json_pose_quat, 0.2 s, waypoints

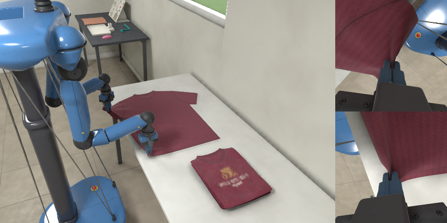R 384 -217 38, 0 0 -100, 100 0 0, 4. L 281 270 44, 0 0 -100, -84 -54 0, 6. Base. Camera 19 -1251 1050, 35 75 -56, 91 -41 2
{"right": {"position": [0.384, -0.217, 0.038], "rotation": [0.000, 0.706, 0.709, 0.000], "gripper": 0.004}, "left": {"position": [0.281, 0.270, 0.044], "rotation": [0.002, 0.879, -0.477, 0.001], "gripper": 0.006}, "base": [0.000, 0.000, 0.000]}

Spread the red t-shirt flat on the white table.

{"right": {"position": [0.350, -0.212, 0.038], "rotation": [-0.001, 0.708, 0.707, 0.000], "gripper": 0.002}, "left": {"position": [0.256, 0.275, 0.044], "rotation": [0.003, 0.882, -0.472, 0.000], "gripper": 0.008}}
